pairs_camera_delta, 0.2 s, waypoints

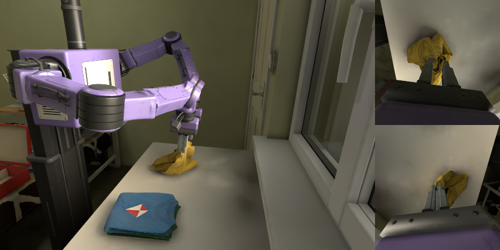R -20 87 860, -10 90 42, -98 -15 10, 4. L -2 45 979, -12 96 26, 98 15 -10, 26. Base. Camera 1258, 1 -94 -33

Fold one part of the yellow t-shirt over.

R: position x=-1 y=+1 z=+0 rotation rx=+0.0 ry=+0.0 rz=-0.2 grip=-4 | L: position x=+2 y=+2 z=+1 rotation rx=-0.1 ry=+0.3 rz=-0.3 grip=+10 | base forward=+0 left=+0 turn_left=+0.0
